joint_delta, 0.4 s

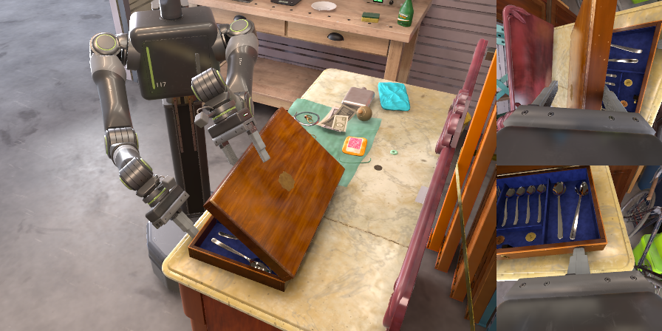R joints 62 3 53 38 -75 142, 772 -21 1031, 44 58 -69, 80 -60 0, 0. L joints 78 -1 63 -22 -109 -35, 746 138 1216, 55 37 -75, -45 -62 -64, 82. Torso joints 735. Camera 1597 -12 1912, -76 13 -63, 18 98 -2

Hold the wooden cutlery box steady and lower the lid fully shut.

R502499496500503499501 L432434523446489536499
